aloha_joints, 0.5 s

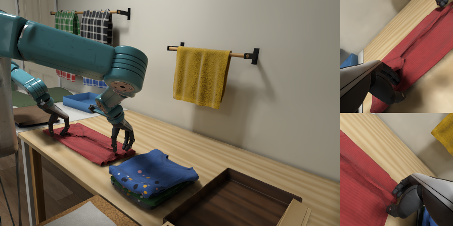R joints 84 47 -114 109 37 -56 85, 461 -208 44, -16 0 -99, 99 1 -16, 35, tips 15 22 124, 21 72 126, 4 72 126. L joints 60 37 -97 121 22 -83 94, 362 110 31, -17 0 -99, -99 -1 17, 30, tips 15 -24 124, 21 -69 126, 4 -69 125. Torso joints 315. Base. Camera -101 -885 462, 76 59 -28, 63 -77 8
[1.049, 0.639, -1.691, 2.120, 0.384, -1.455, 1.634, 0.31, 0.015, -0.024, 0.124, 0.021, -0.069, 0.126, 0.004, -0.069, 0.125, 1.459, 0.817, -1.982, 1.908, 0.642, -0.982, 1.489, 0.36, 0.015, 0.022, 0.124, 0.021, 0.072, 0.126, 0.004, 0.072, 0.126, 0.315, 0.000, 0.000, 0.000]

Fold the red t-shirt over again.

[1.044, 0.656, -1.692, 2.166, 0.377, -1.477, 1.637, 0.35, 0.015, -0.022, 0.124, 0.021, -0.071, 0.126, 0.004, -0.070, 0.125, 1.502, 0.856, -1.954, 2.027, 0.637, -1.063, 1.503, 0.44, 0.015, 0.018, 0.124, 0.021, 0.076, 0.126, 0.004, 0.076, 0.126, 0.315, 0.000, 0.000, 0.000]
